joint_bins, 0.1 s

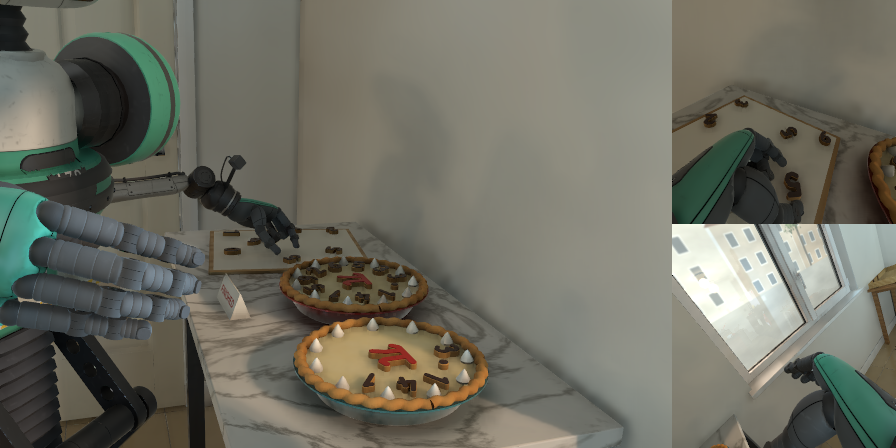R joints -10 43 42 134 -96 61 -124, 420 -284 327, 35 85 -39, 93 -35 7, 96, tips 15 -12 123, 21 106 124, 4 106 125, -13 107 122, -28 104 102. L joints -50 1 70 114 80 -43 20, 123 610 41, 68 -18 -71, -24 -97 1, 29, tips 15 -16 124, 15 -77 126, 6 -44 74, -10 -40 66, -21 -39 60. Torso joints 307. Base. Camera 704 -654 473, -34 90 -27, 93 36 3

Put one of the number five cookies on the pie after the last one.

128 128 128 128 128 128 128 255 128 128 128 128 128 128 128 128 128 128 128 128 128 128 128 129 129 127 128 126 129 129 78 128 128 128 128 128 128 128 128 128 128 128 128 128 128 128 128 128 128 128
